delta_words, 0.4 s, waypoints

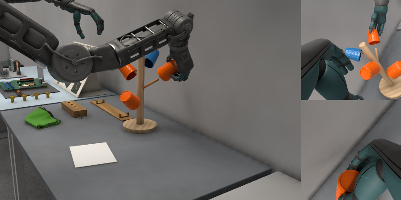R 93 194 1133, -34 44 83, 63 77 -15, 43, tips 15 14 124, 21 70 125, 4 74 125, -13 67 121. L -237 89 1278, 26 96 -2, -96 26 8, 53, tips 15 -13 124, 21 -81 126, 4 -81 126, -12 -82 121. Base. Camera 1262, 1 27 96, 100 -2 0

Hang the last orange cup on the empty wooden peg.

R left 25 down 29 away 15 tipnear 1 ccw 1 close 15t501523496i499485496m500494499r500498500 L right 0 open 1t500501500i500500500m500499500r500500500 B500500500
